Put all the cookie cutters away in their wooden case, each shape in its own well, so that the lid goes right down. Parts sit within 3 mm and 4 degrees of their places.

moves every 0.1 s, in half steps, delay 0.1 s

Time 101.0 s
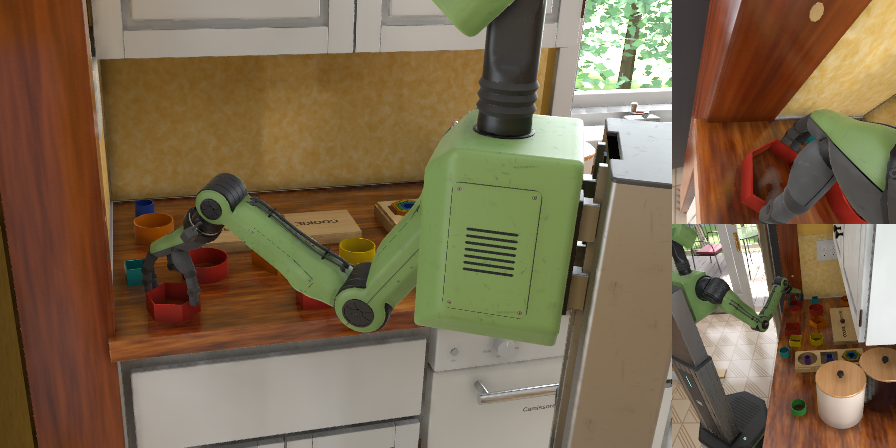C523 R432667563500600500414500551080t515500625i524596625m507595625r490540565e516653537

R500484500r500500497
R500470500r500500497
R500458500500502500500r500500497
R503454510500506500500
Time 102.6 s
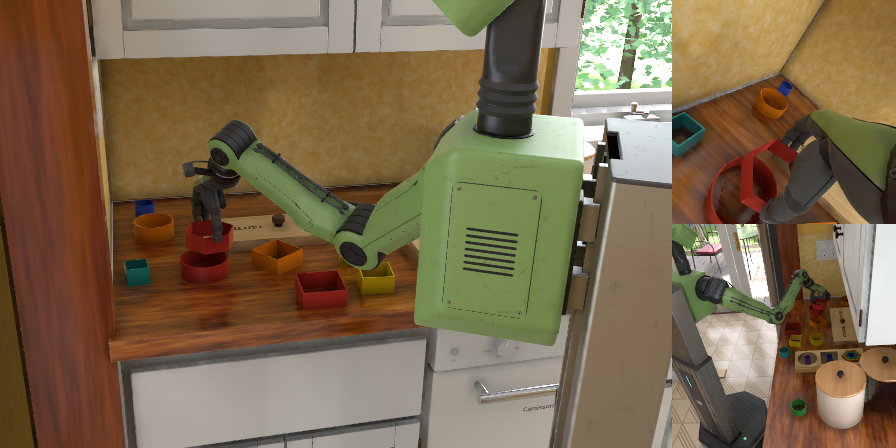C523 R443655610500600500457500590080t515500625i524595625m507595625r490542556e517637564

R527498608502524500500
R526500596502518500500
R520498574502512500500
R513498547502506500500
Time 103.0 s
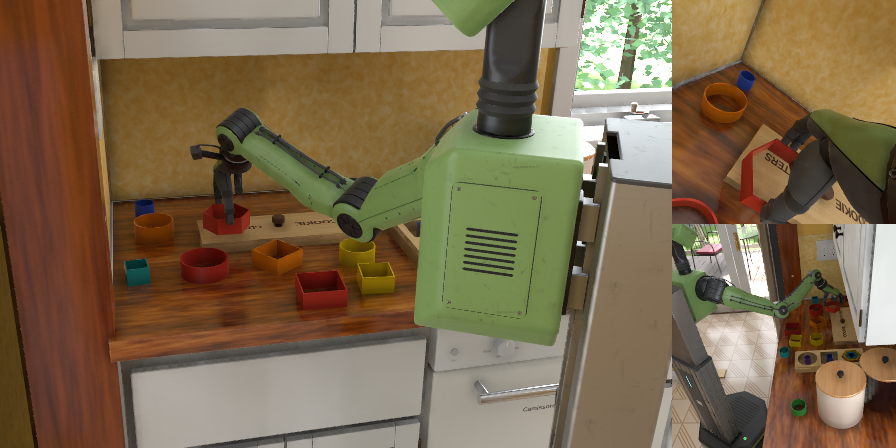C523 R448655631500600500474501597080t515500625i524595625m507595625r490542556e516628571

R506498519
hold
hold
hold
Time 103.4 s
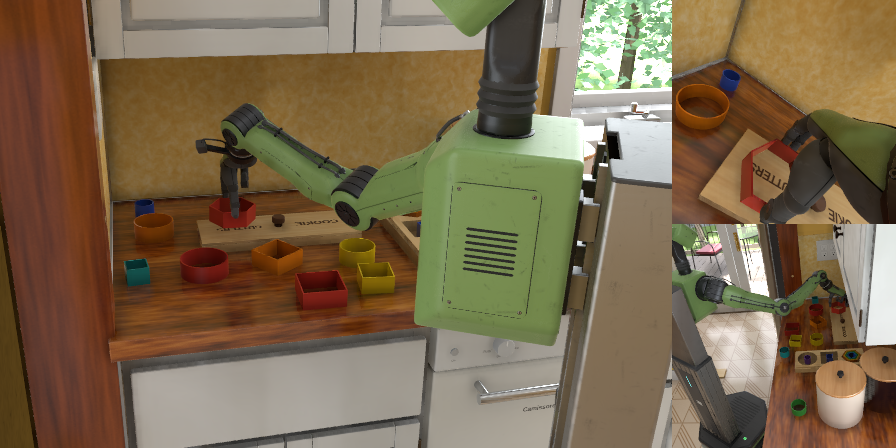C523 R450654638500600500476500597080t515500625i524595625m507595625r490542556e515625573

hold
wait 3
B500500497
B500500486
B500500470
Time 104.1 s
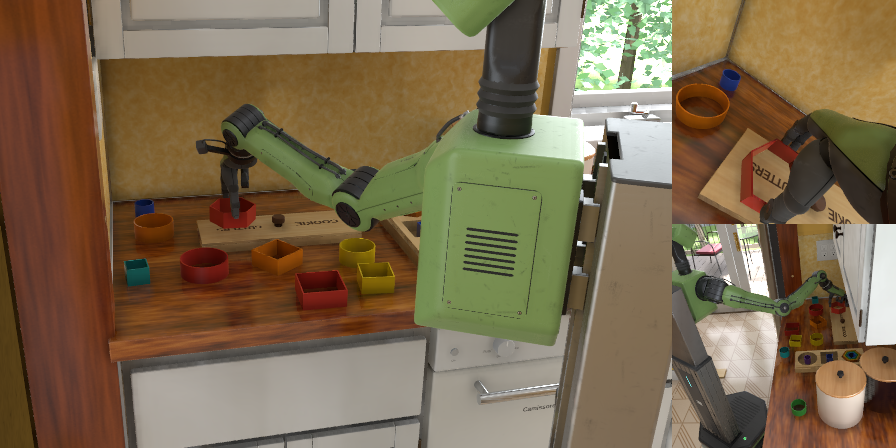C523 R450654638500600500476500597080t515500625i524595625m507595625r490542556e515625573

R502498502500502500500 B500500454
B500500441
R502498502t499511500i500495501m499493500r499501499 B500500432
B500500426
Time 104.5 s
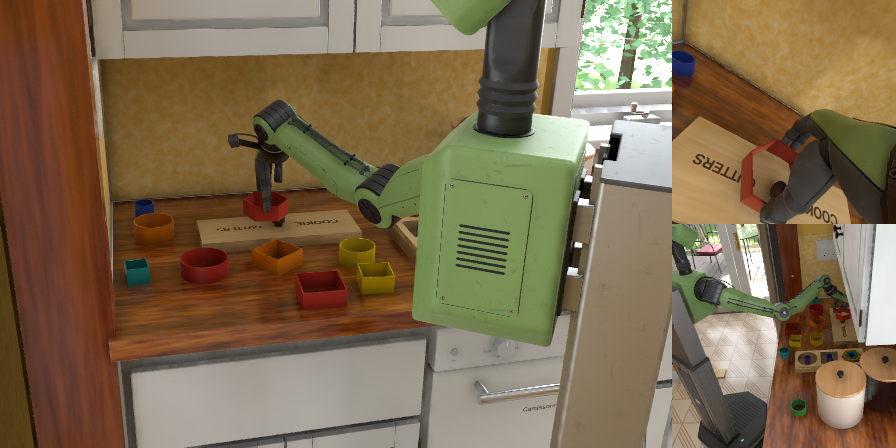C523 R470654649500600500488500599080t515500625i524595625m507595625r490542556e528625578

R500500500 B500500424
B500500425
B500500431
B500500440
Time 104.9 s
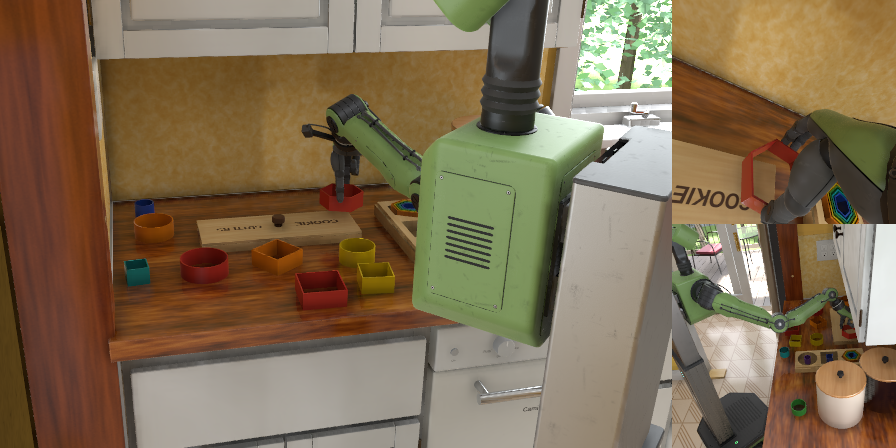C523 R512654665500600500510500600080t514500624i524595625m506595625r489543555e553625583

B500500452
B500500466
R498500498 B500500482
R496500498
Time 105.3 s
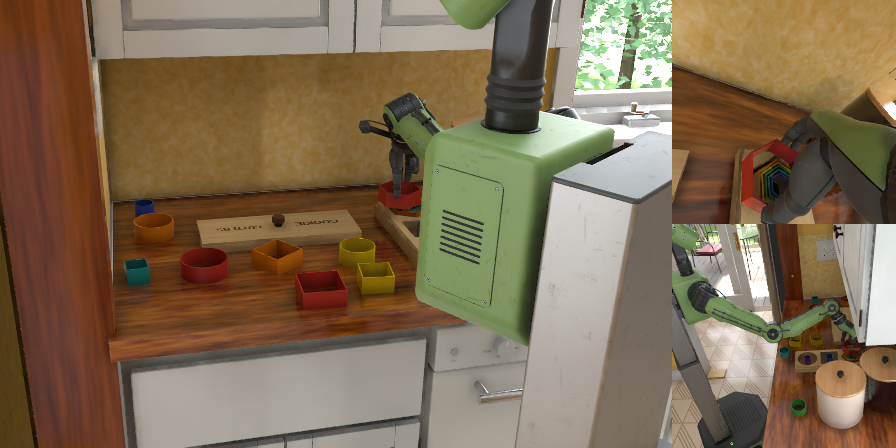C523 R541654670500600500524500597080t514500624i524595625m506595625r489543555e569625583

R496500498500500500500t501512501
R498498498
hold
hold
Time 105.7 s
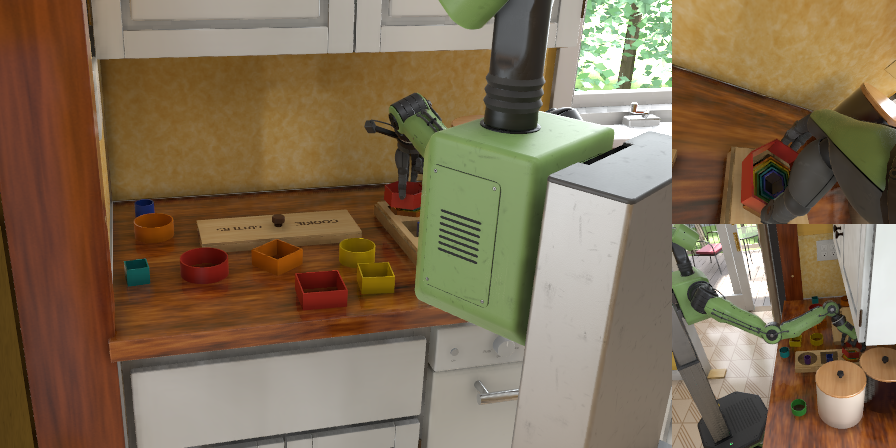C523 R542654670500600500525500597080t514500624i524595625m506595625r489543555e570625582

R500500500
hold
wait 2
R502500500
R508502499500500498500
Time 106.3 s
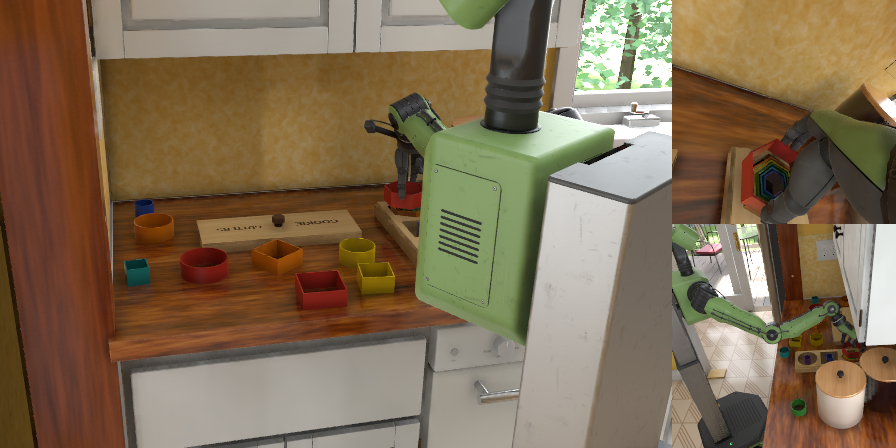C523 R542654670500600500525500597080t514500624i524595625m506595625r489543555e570625582

R516506498500502498500
R514508499500502498500
R508510499
R502516500
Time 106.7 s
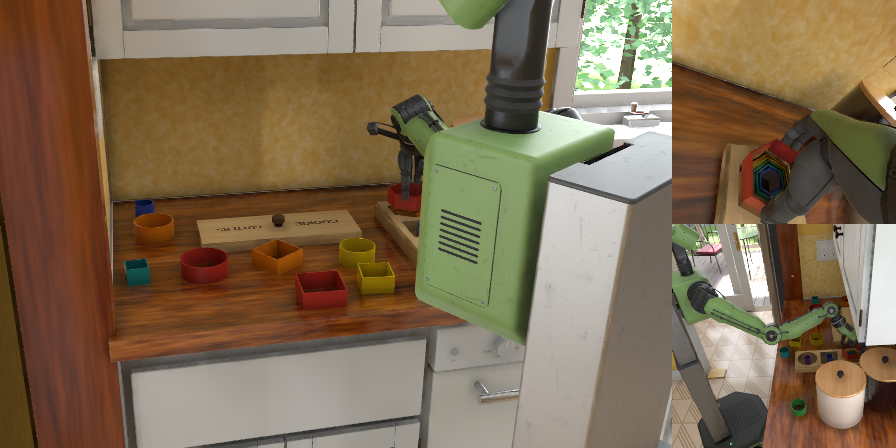C523 R544655670501600500526500597080t514500624i524595625m506595625r489543555e572625582

R500520500
R500522500
R500522500
R500522500
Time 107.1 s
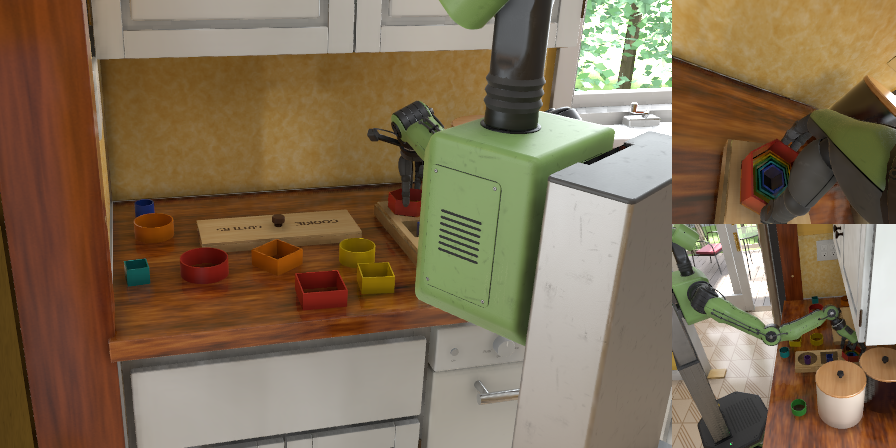C523 R545659670501600500526500597080t514500624i524595625m506595625r489543555e572626582

R500520500
R500516498
R500512498
hold
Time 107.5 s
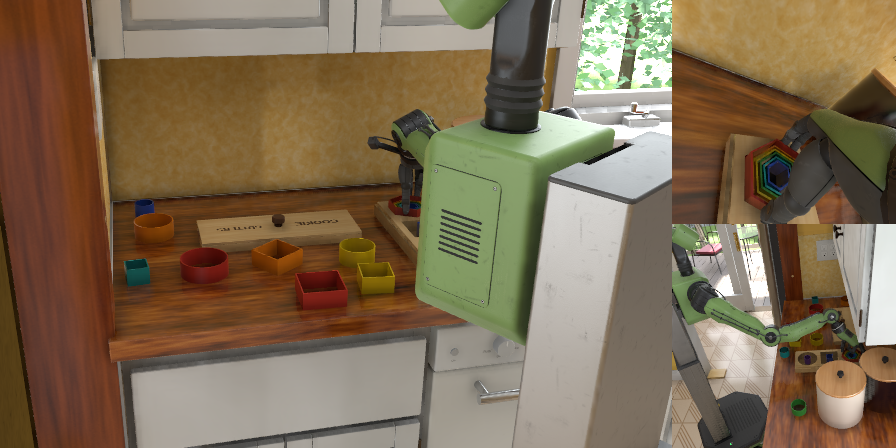C523 R545663670501600500526500597080t514500624i524595625m506595625r489543555e572628581

R500502500
hold
hold
Rt501509501i500496501m500495500
Rt500503500i500499500m500498500
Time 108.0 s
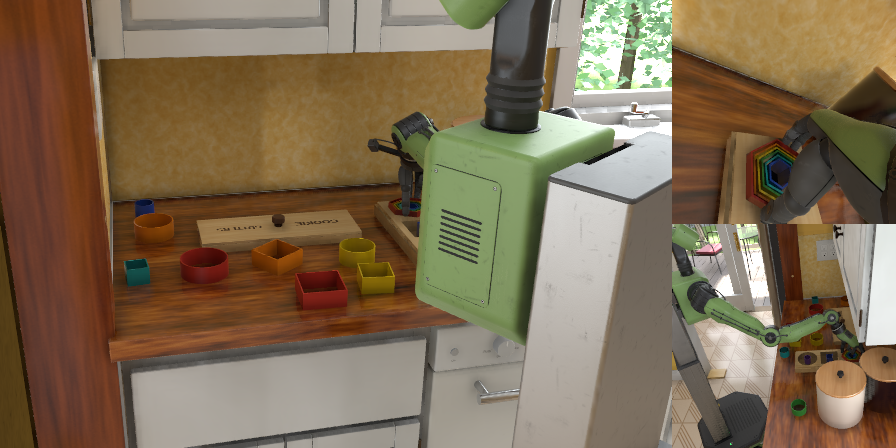C523 R545664670501600500526500597080t514500624i524595625m506595625r489543555e572628581

Rt500499500i500501500m500501500
Rt500498500i500502500m500502500
Rt500497500i500503500m500503500
Rt500497500i500504500m500504500
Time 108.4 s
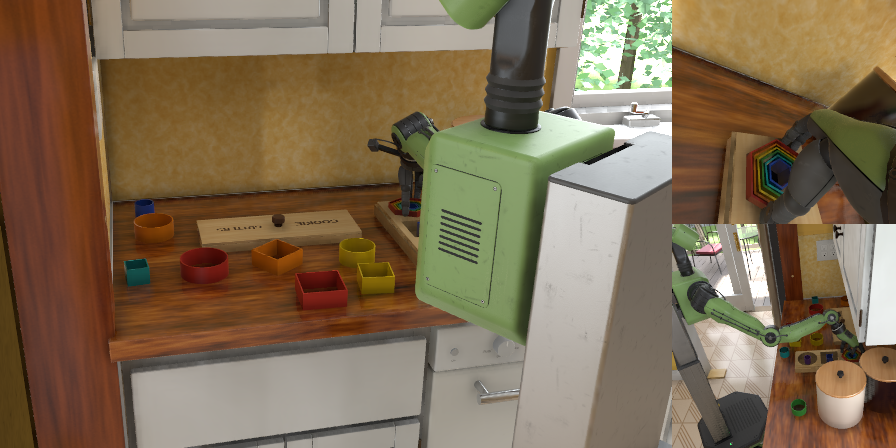C523 R545664670501600500526500597084t514498624i524597626m506597625r489543555e572628581

Rt500497500i500502500m500503500r500499503
Rm500501500r501497506
R500498500r501498507
R500492500r500499506
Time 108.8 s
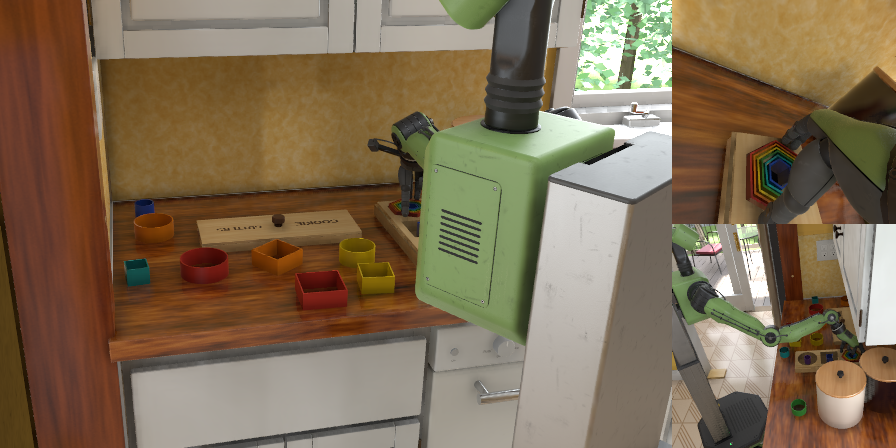C523 R545664670501600500526500597090t514494624i524600626m506600625r490541560e572628581

R498482500r500500504
R498472500500502500500r500500503
R498466498
R489464493502504504500
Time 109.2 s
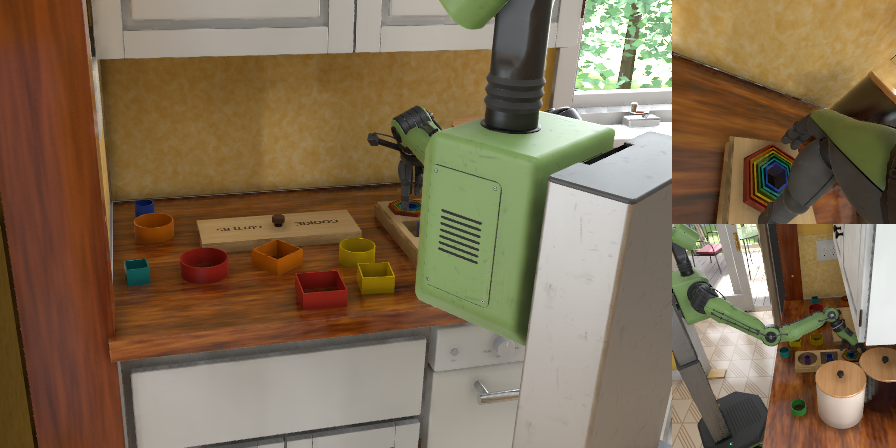C523 R545660670501600500526500596090t514494624i524599626m506600625r490540565e572627581

R475468489503508510500
R458480480504512516500
R445488475506512519500
R447496475506510519500
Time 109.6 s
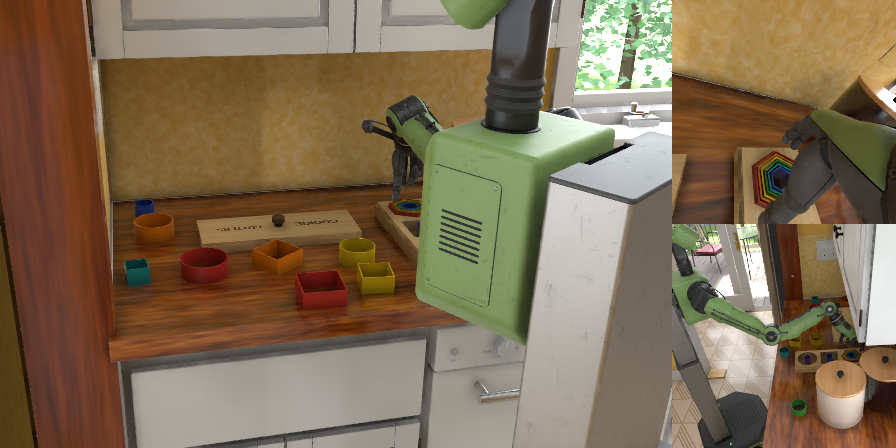C523 R538655667493600502532500595090t514494624i524599626m506600625r490541566e571627581

R460498482506506516500
R479500490
R491500495
hold
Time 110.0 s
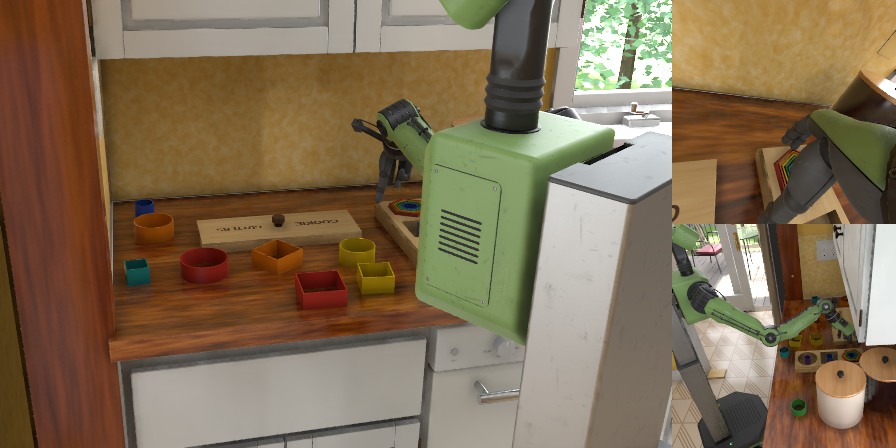C523 R531654664484599506536500593090t514494624i524599626m506600625r490541566e569630579

R498500500
B500500501
B500500507
B500500518
B500500532
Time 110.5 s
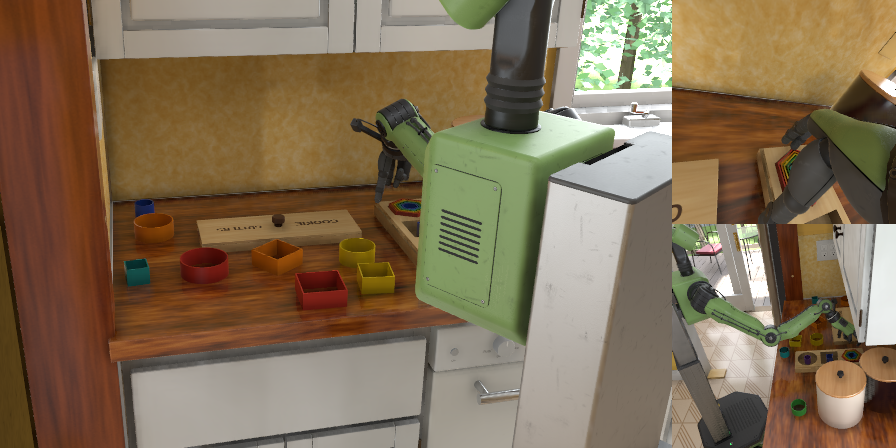C523 R530654664484599506535500594090t514494624i524599626m506600625r490541566e568630579

R496500498 B500500545
B500500557
B500500566
R498498498 B500500573
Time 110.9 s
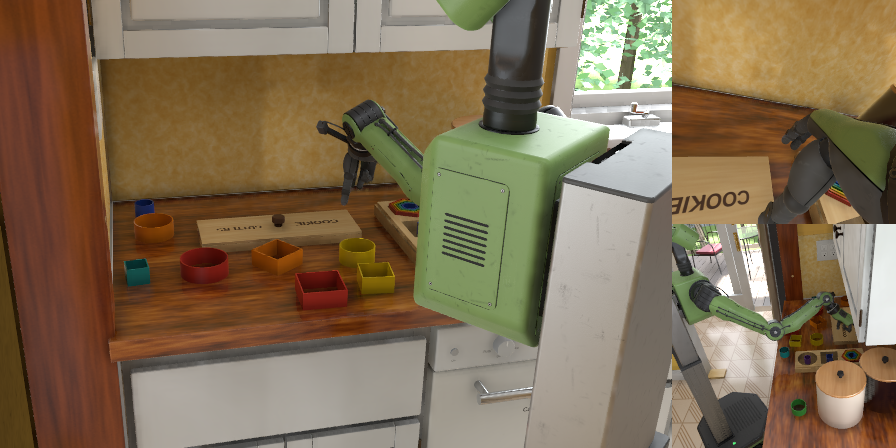C523 R507654659484599504524500597090t514494624i524599626m506600625r490541566e555630579

B500500578
R498500498500500500500 B500500580
B500500581
B500500578
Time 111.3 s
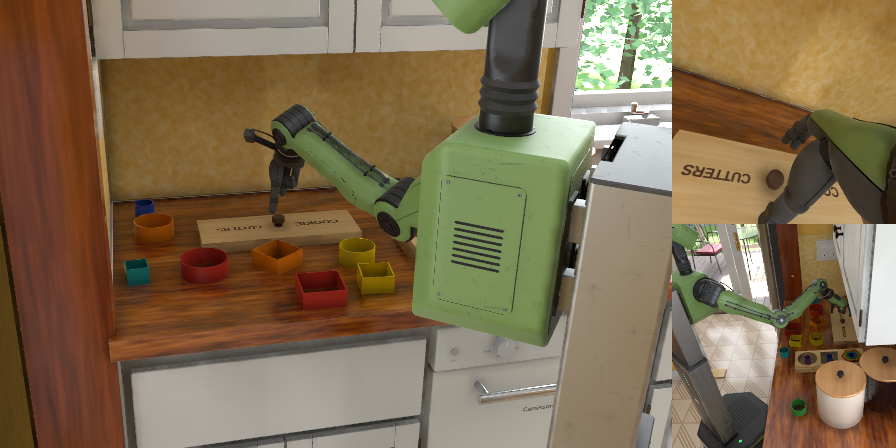C523 R466654643483599500502500600090t514494624i524599626m506600625r490541566e531630575

B500500574
B500500566
R502498500 B500500557
B500500546
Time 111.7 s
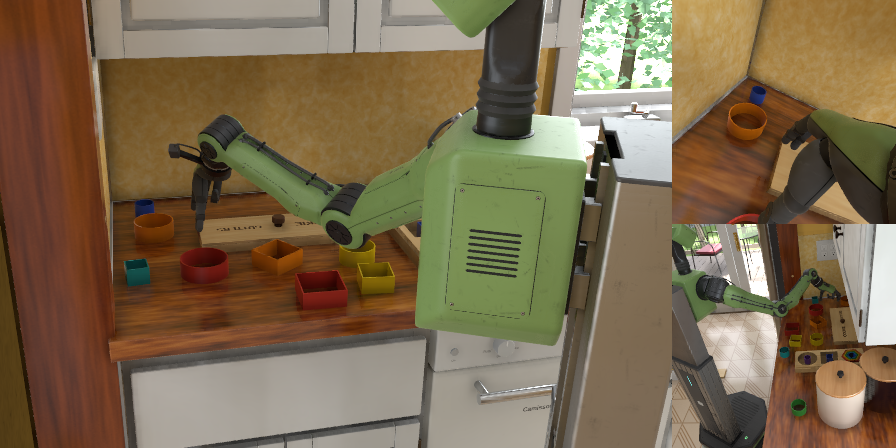C523 R431654618484599496481500598090t514494624i524599626m506600625r490541566e509630566

R502500502 B500500534
B500500521
R500500502
R502498502
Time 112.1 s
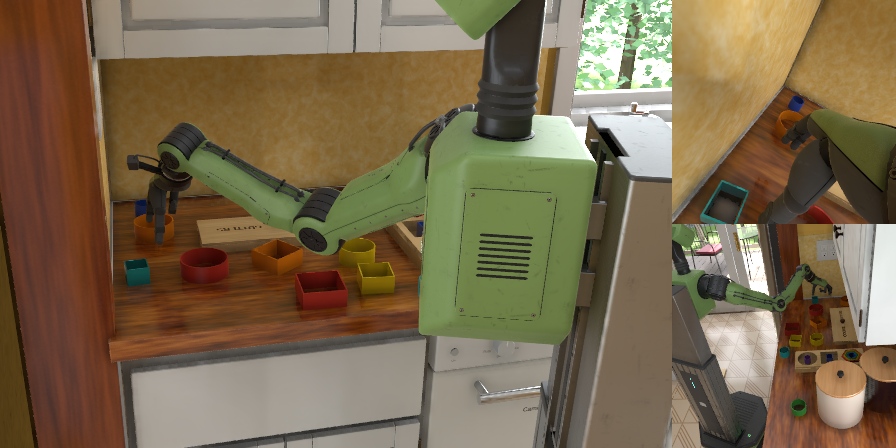C523 R416654604484599495471500596090t514494624i524599626m506600625r490541566e499630560

R502498502
hold
hold
hold
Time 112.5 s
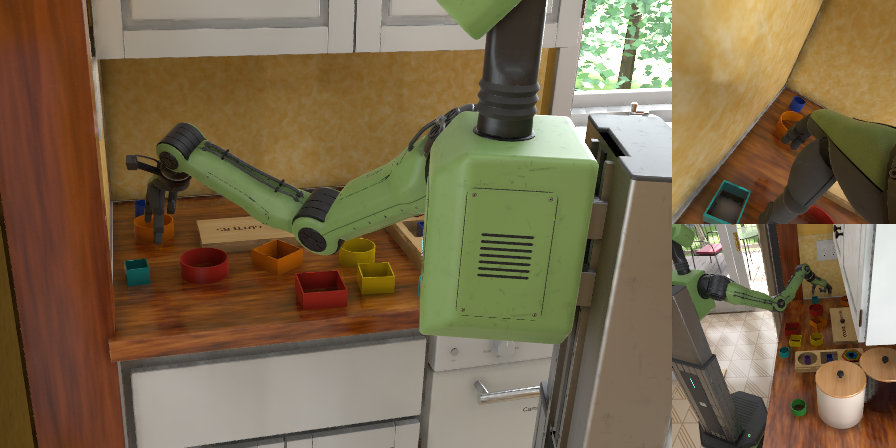C523 R416654604484599495471500596090t514494624i524599626m506600625r490541566e499630560

R493500487500496500500t501507500i500495500m500494500
R485500473500490500500t501513500i500488500m500488500
R475500456500484500500t500512500i500489500m500488500
R470500447500482500500t500502500i500495500m500494500
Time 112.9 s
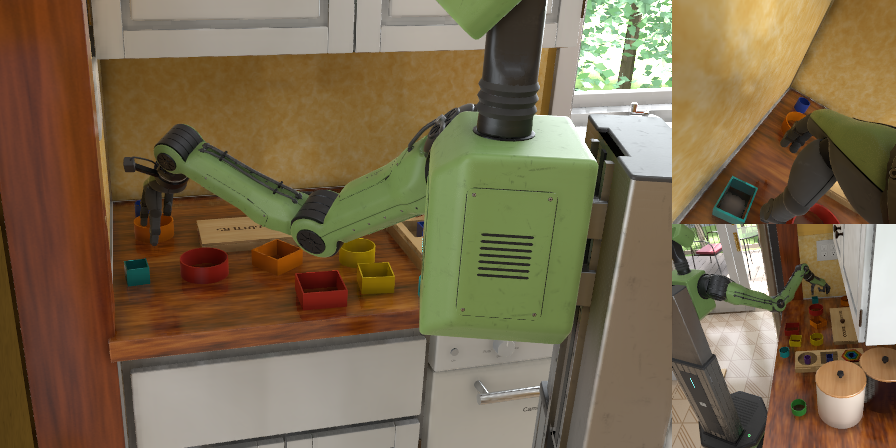C523 R415654601484599494467500594072t515504624i524590626m506591625r490541566e498631559

R473500450500482500500t500505500i500499500m500497500
R480500464500486500500t500504500i500498500m500497500
R488498479i500496500m500497500
Rt500501500i500500499m500499500
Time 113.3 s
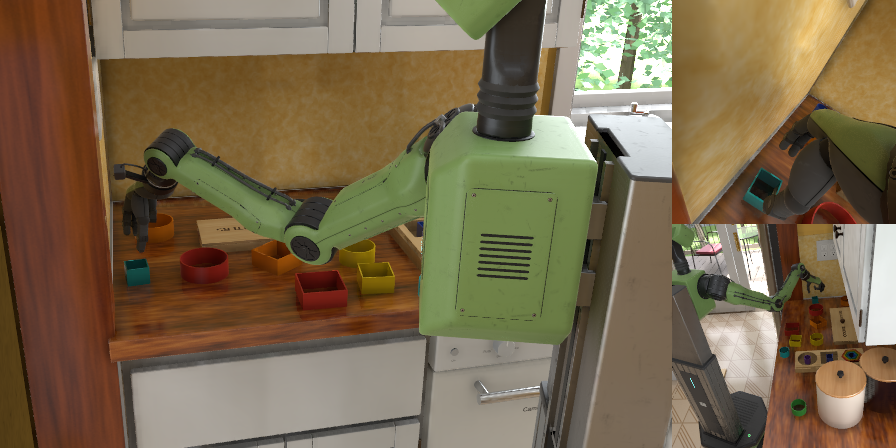C523 R410654592485599493456500590062t515509624i524587626m506585625r490541566e496632554

R498500498t500505500i500498500m500497500r500500499
Rt500499500i500499500m501500500r500500501
Rt500499500i500498500m500499500r500500501
hold
R500508500
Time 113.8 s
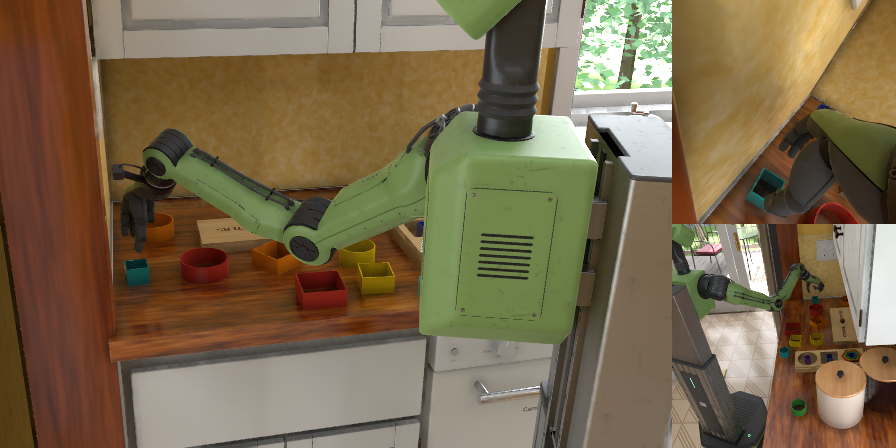C523 R409654592485599492456500590059t515510624i524584625m507584625r490540566e495632554

R500524498
R500540498500498500500
R500546498
R500544500
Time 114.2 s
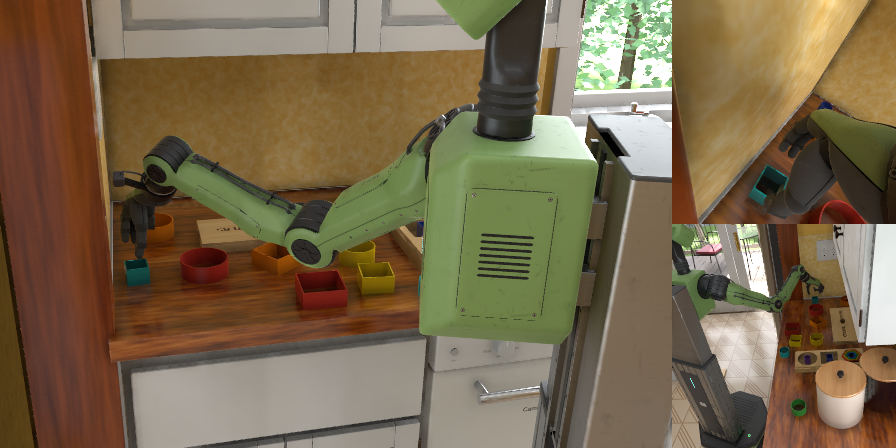C523 R409659591485599492456500590059t515510624i524584625m506583625r490541566e496634553

R500538500500498500500
R500528500
R500520500
R500514500
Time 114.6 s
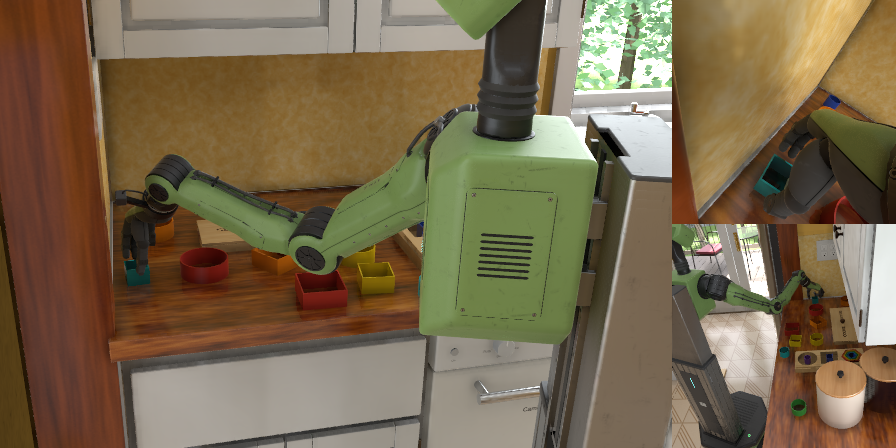C523 R409666591485599492455501589059t515510624i524584625m506583625r490541566e497636552

hold
hold
hold
Rt500505500i500495500m500495500
hold
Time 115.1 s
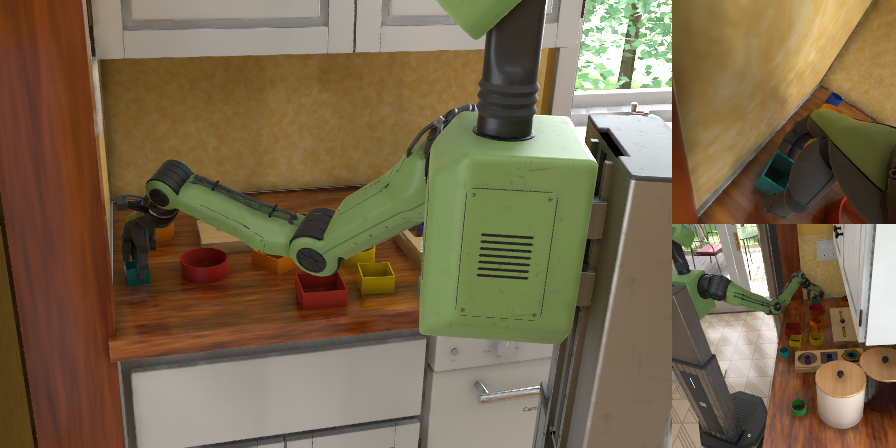C523 R409668591485599492454501589059t515510624i524584625m506583625r490541566e498636552

Ri500495500m500495500
Rt500504500i500495500m500495500
Rt500504500i500495500m500495500
Rt500504500i500495500m500495500
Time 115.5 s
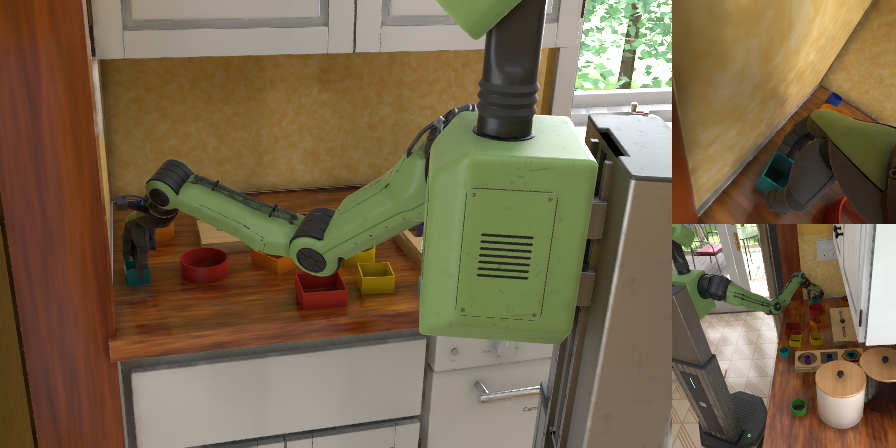C523 R409668591485599492454501589047t515515624i524577625m506577625r490541566e498636552

Rt500504500i500495500m500495500
Rt500501500i500499500m500495500
Rm500499500
Rt500506499i500498500m500499499r500500499
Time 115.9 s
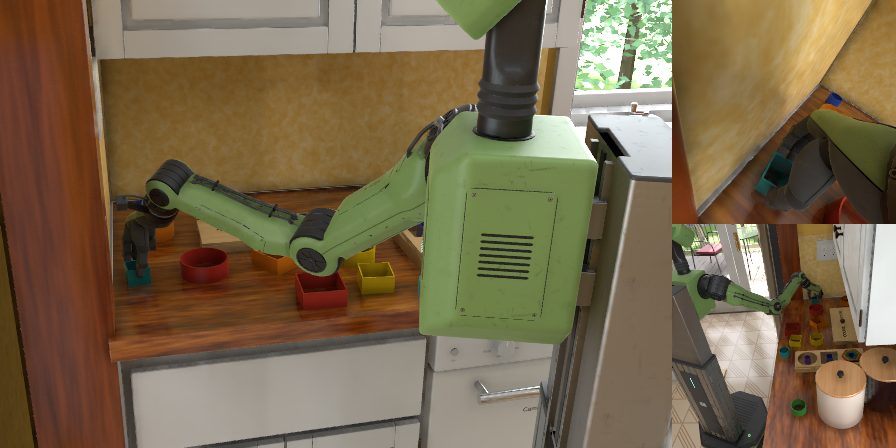C523 R409668591485599492454501589040t515517625i524573625m506571626r490541566e498636552

Rt501511498i499496499m500497498r500500497
Rt501513498i499494499m500495498
R500492500t501511498r500500497
R500482500t501511498i500493499m500494499r500500497
